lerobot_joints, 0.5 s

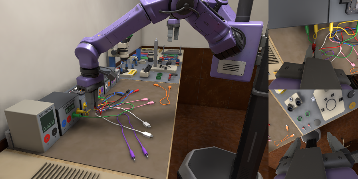R joints 139 39 61 106 94 104 -157, 447 -142 261, 0 0 -100, 0 -100 0, 94. L joints 148 45 -22 75 -4 -65 -13, 455 623 88, 5 -1 -100, 3 -100 1, 10. Torso joints 637. Base. Camera -35 1086 412, 50 -78 -37, -84 -54 0
{"right_j1.pos": 139.2, "right_j2.pos": 38.6, "right_j3.pos": 60.9, "right_j4.pos": 105.6, "right_j5.pos": 94.2, "right_j6.pos": 104.0, "right_j7.pos": -156.7, "right_grip.pos": 100, "left_j1.pos": 147.7, "left_j2.pos": 44.6, "left_j3.pos": -22.2, "left_j4.pos": 74.6, "left_j5.pos": -4.5, "left_j6.pos": -65.3, "left_j7.pos": -13.2, "left_grip.pos": 11, "t1.pos": 637.0, "forward.pos": 0.0, "left.pos": 0.0, "turn_left.pos": 0.0}

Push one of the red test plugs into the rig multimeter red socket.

{"right_j1.pos": 139.3, "right_j2.pos": 38.6, "right_j3.pos": 61.0, "right_j4.pos": 105.5, "right_j5.pos": 94.2, "right_j6.pos": 104.1, "right_j7.pos": -156.8, "right_grip.pos": 100, "left_j1.pos": 129.2, "left_j2.pos": 48.3, "left_j3.pos": -15.1, "left_j4.pos": 54.4, "left_j5.pos": 3.9, "left_j6.pos": -70.2, "left_j7.pos": -4.2, "left_grip.pos": 0, "t1.pos": 636.5, "forward.pos": 0.2, "left.pos": 0.0, "turn_left.pos": 0.0}
